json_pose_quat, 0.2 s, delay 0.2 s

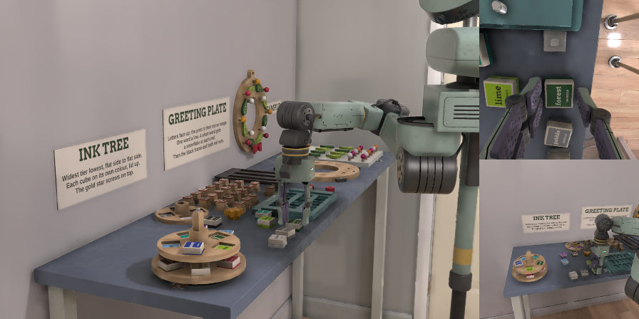R 513 -85 33, 0 0 -100, -97 25 0, 42. Camera 445 1316 450, 14 -97 -19, -99 -14 0
{"arm": {"position": [0.513, -0.085, 0.033], "rotation": [0.001, 0.611, -0.792, -0.001], "gripper": 0.042}}

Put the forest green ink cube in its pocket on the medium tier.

{"arm": {"position": [0.513, -0.085, 0.030], "rotation": [0.000, 0.611, -0.791, -0.001], "gripper": 0.018}}
